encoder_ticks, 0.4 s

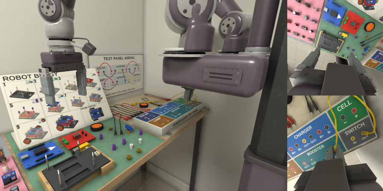R joints 15 40 41 123 0 -37 0, 283 -247 89, 20 -5 -98, -25 -97 0, 12. L joints 41 15 34 107 0 24 -23, 309 401 233, 1 0 -100, 30 -95 0, 94. Torso joints 834. Base. Camera -158 550 358, 68 -68 -27, -70 -71 1
2217,2506,2516,3451,2046,1630,2047,12,2510,2215,2434,3269,2052,2317,1781,94,834,0,0,2048

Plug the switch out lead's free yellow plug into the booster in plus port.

2221,2529,2504,3465,2043,1585,2046,2,2509,2211,2441,3264,2052,2319,1783,94,834,0,0,2048
